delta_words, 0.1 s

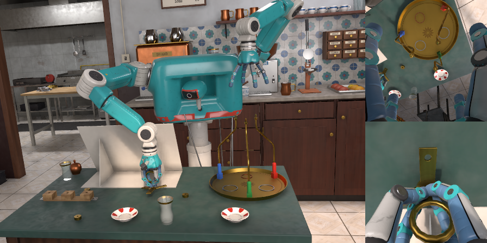R -154 529 1276, 0 100 0, -57 0 82, 2, tips 0 -3 120, 7 0 122, 0 12 123, -6 0 122. L 251 160 1354, 0 100 2, 99 0 14, 126, tips 0 73 123, 73 0 123, 0 -73 123, -73 0 123. Base. Camera 575, -1 22 98, 100 7 0

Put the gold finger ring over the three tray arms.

R up 16 away 1 tipaway 0 close 2t500523479i462500458m500459458r538500457 L right 0t500500499i500500500m500500500r501500500 B500500500
